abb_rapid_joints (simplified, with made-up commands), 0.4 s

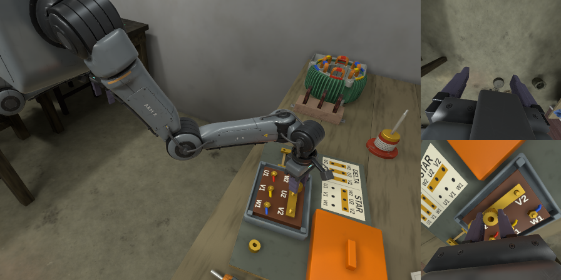R joints 17 20 37 74 56 -93 -174, 377 -665 1030, 8 -12 -99, -97 22 -10, 31. L joints -23 -1 3 126 1 -102 -4, 292 260 1013, 0 0 -100, 0 -100 0, 94. Torso joints 658. Base. Camera -219 -743 1665, 61 44 -66, 62 -78 4
T_ROB_R: MoveAbsJ [17.1,19.6,37.4,74.0,55.7,-92.9,-173.6], v10, fine, tool0;
T_ROB_R: g_MoveTo 31.4;
T_ROB_L: MoveAbsJ [-23.4,-0.9,2.6,125.6,1.0,-102.1,-3.7], v10, fine, tool0;
T_ROB_L: g_MoveTo 94.0;
Set_torso [657.7];
Set_base [0.0,0.0,0.0];

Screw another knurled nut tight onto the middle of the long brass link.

T_ROB_R: MoveAbsJ [16.4,19.6,47.6,74.8,2.4,-99.7,-174.2], v150, fine, tool0;
T_ROB_R: g_MoveTo 26.5;
T_ROB_L: MoveAbsJ [-23.4,-0.9,2.5,125.6,0.9,-102.1,-3.6], v10, fine, tool0;
Set_base [0.0,0.1,0.0];
